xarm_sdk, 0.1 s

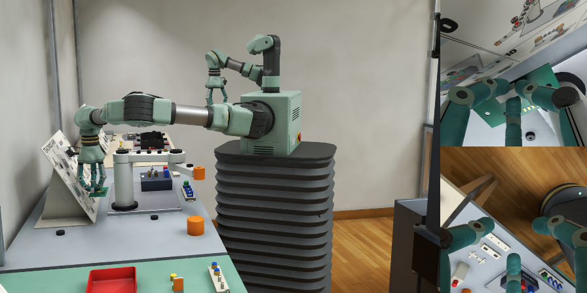R 422 -519 298, 0 1 -100, -69 72 1, 49, tips 0 -33 147, 28 16 146, -28 16 147. L 578 334 92, 0 0 -100, 44 -90 0, 9, tips 0 10 146, 11 -7 146, -11 -7 146. Base. Camera -337 1688 522, 31 -93 -18, -95 -31 -1
right.set_servo_cartesian([421.9, -518.5, 297.8, 179.7, 0.3, -136.1])
right.set_gripper_position(295)
right.move_thumb(0.0, -32.9, 146.7)
right.move_index(28.1, 15.9, 146.1)
right.move_middle(-28.3, 16.5, 146.9)
left.set_servo_cartesian([577.6, 334.4, 92.1, -179.8, 0.0, 26.0])
left.set_gripper_position(51)
left.move_thumb(0.0, 10.3, 145.9)
left.move_index(11.4, -6.9, 145.9)
left.move_middle(-11.4, -6.7, 145.9)
base.move(0.0, 0.0, 0.0)

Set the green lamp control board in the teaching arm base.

right.set_servo_cartesian([421.8, -518.8, 297.7, 179.7, 0.3, -136.1])
right.set_gripper_position(292)
right.move_thumb(0.0, -32.3, 146.9)
right.move_index(28.2, 15.9, 146.1)
right.move_middle(-27.7, 15.9, 146.8)
left.set_servo_cartesian([620.2, 255.2, 105.2, -179.8, -0.2, 26.5])
left.set_gripper_position(0)
left.move_thumb(0.0, 4.6, 143.4)
left.move_index(3.3, -2.3, 141.5)
left.move_middle(-3.1, -2.1, 141.5)
